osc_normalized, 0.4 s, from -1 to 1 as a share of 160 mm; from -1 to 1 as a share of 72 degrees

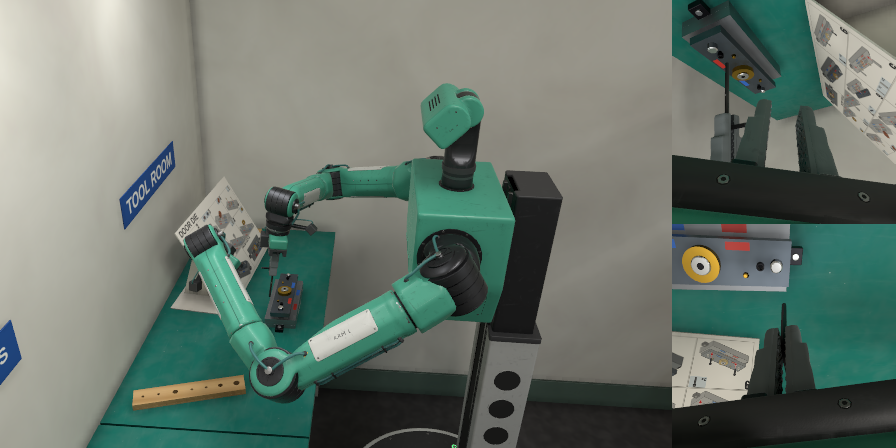R 509 -128 189, 12 7 -99, -24 97 4, 4. L 608 -53 229, -11 -66 -75, 85 -45 27, 22. Base. Camera 247 1253 1071, 6 -88 -46, -100 -8 3

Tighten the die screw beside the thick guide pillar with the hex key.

[-0.077, -0.095, -0.095, -0.053, 0.070, 0.189, 1.00, 0.000, 0.000, 0.000, 0.000, 0.000, 0.000, 0.61, 0.000, 0.000, 0.000]
